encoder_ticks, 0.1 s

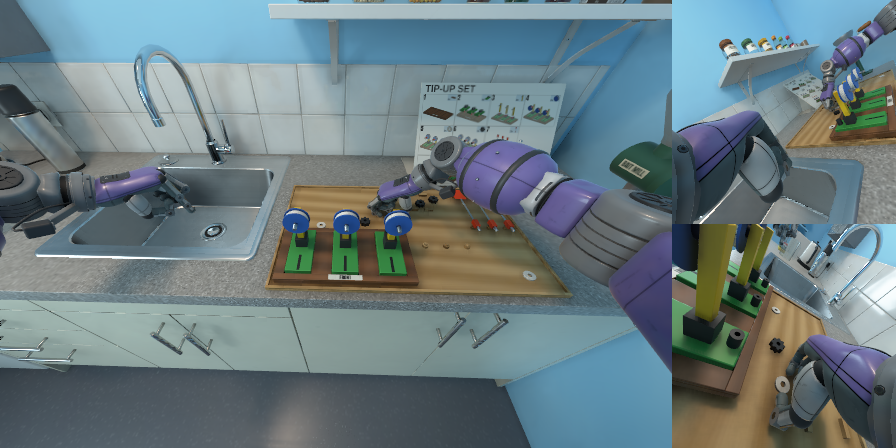R joints 101 29 -85 54 113 -61 -61, 625 -124 2, 0 0 -100, 26 96 0, 17, tips 17 25 106, 17 70 107, 6 43 74, -10 40 66. L joints 47 75 -22 91 132 -49 -60, 520 334 114, 28 -41 -87, -62 61 -49, 0, tips 21 -44 80, 17 -48 125, 6 -43 74, -10 -40 66. Torso joints 445. Base. Head 2 44. Camera 162 3 424, 72 3 -69, 4 -100 0
3201,2383,1085,2660,3338,1356,1355,17,17,25,106,17,70,107,6,43,74,-10,40,66,2588,2898,1803,3080,3551,1488,1370,0,21,-44,80,17,-48,125,6,-43,74,-10,-40,66,445,0,0,2048,2071,2548

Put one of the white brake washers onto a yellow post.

3201,2382,1085,2659,3338,1356,1354,13,17,27,106,17,66,108,6,43,75,-10,40,66,2588,2898,1802,3080,3550,1488,1371,0,22,-44,80,17,-48,125,6,-43,75,-10,-40,66,445,0,0,2048,2071,2548
